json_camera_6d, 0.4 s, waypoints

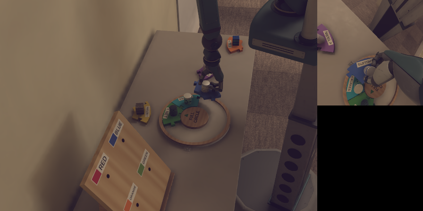R 190 -89 1567, -51 50 70, 82 53 22, 23, tips 13 33 123, 23 70 96, 4 73 101. Base. Camera 2039, -9 -71 -70
{"arm": {"position": [0.190, -0.089, 1.567], "rotation": [0.258, -0.691, 0.675, 0.821, 0.525, 0.224], "gripper": 0.023, "thumb": [0.013, 0.033, 0.123], "index": [0.023, 0.070, 0.096], "middle": [0.004, 0.073, 0.101]}, "base": [0.000, 0.000, 0.000]}

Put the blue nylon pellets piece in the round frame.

{"arm": {"position": [0.200, -0.045, 1.567], "rotation": [0.173, -0.698, 0.695, 0.835, 0.477, 0.272], "gripper": 0.008, "thumb": [0.014, 0.045, 0.120], "index": [0.023, 0.068, 0.096], "middle": [0.005, 0.071, 0.100]}, "base": [0.000, 0.000, -0.001]}
